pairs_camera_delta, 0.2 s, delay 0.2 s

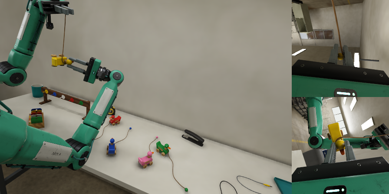R -336 -155 705, -91 -32 -28, 39 -88 -26, 23. L -316 -350 640, 81 43 -40, 57 -42 71, 12. Camera 1451, 17 -92 -35

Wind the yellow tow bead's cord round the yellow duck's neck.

R: position x=+0 y=+0 z=+0 grip=-22 | L: position x=+41 y=+24 z=+126 rotation rx=-22.3 ry=-12.5 rz=+10.7 grip=-12
